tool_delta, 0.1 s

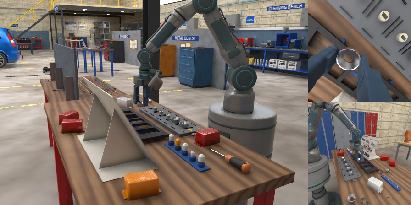R -46 351 1306, -1 100 0, 80 0 -60, 45. Base. Camera 1301, 0 25 97, 100 -1 0

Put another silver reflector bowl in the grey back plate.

R556528503499501512494 B500500500
